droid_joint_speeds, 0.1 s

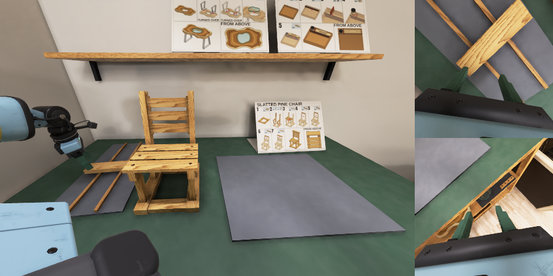R joints 104 57 -50 139 -108 96 57, 456 -214 150, 55 16 -82, 28 -96 -1, 52. L joints 82 128 -71 91 -64 66 -42, 208 746 95, 17 7 -98, -10 -99 -9, 69. Torso joints 343. Base. Head 43 26. Camera 202 63 435, 66 61 -44, 68 -73 0

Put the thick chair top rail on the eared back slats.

[0.00, 0.01, 0.00, 0.00, 0.00, -0.01, -0.01, 0.53, 0.21, -0.23, -0.03, -0.37, 0.28, 0.30, -0.80, 0.37, 0.000, 0.000, 0.000, 0.00, 0.00, 0.00]
